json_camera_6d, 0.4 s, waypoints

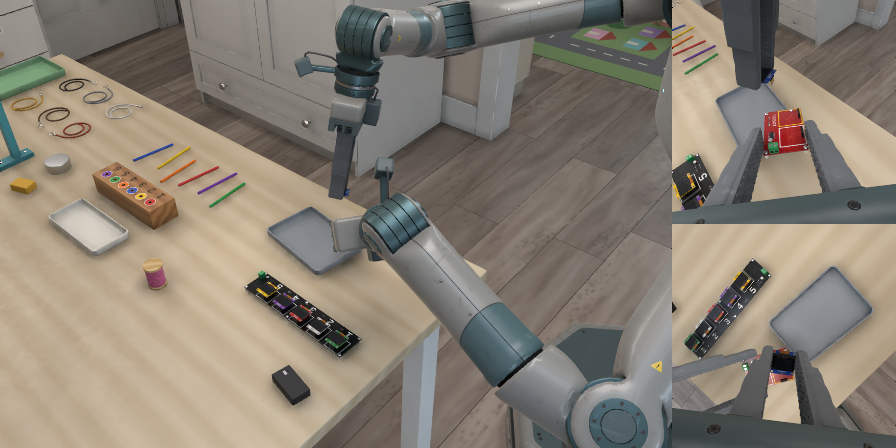R 4 -62 1147, -14 87 47, 18 -44 88, 26. L 37 12 1133, -15 3 99, 98 -15 16, 49. Camera 1581, -4 -78 -62
{"right": {"position": [0.004, -0.062, 1.147], "rotation": [-0.973, -0.213, 0.094, 0.182, -0.445, 0.877], "gripper": 0.026}, "left": {"position": [0.037, 0.012, 1.133], "rotation": [-0.157, -0.988, 0.002, 0.975, -0.155, 0.157], "gripper": 0.049}}

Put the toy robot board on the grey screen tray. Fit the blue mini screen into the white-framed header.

{"right": {"position": [0.026, -0.051, 1.129], "rotation": [-0.978, -0.135, -0.158, -0.089, -0.415, 0.906], "gripper": 0.016}, "left": {"position": [0.027, 0.005, 1.138], "rotation": [-0.100, -0.994, 0.039, 0.993, -0.097, 0.072], "gripper": 0.039}}
